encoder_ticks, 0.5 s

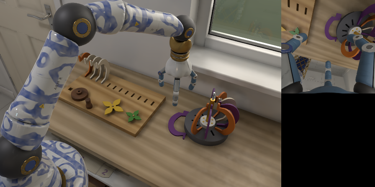R joints 5 39 -24 78 16 66 67, 567 -187 186, 1 0 -100, -15 -99 0, 106, tips 0 -64 147, 51 30 147, -52 30 147. Torso joints 572. Base. Camera -85 -449 816, 62 39 -68, 52 -85 -2
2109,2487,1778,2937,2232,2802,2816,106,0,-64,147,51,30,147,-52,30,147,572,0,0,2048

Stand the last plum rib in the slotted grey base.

2166,2422,1885,3052,2144,2720,2342,69,0,-49,147,32,18,139,-33,19,141,572,0,0,2048
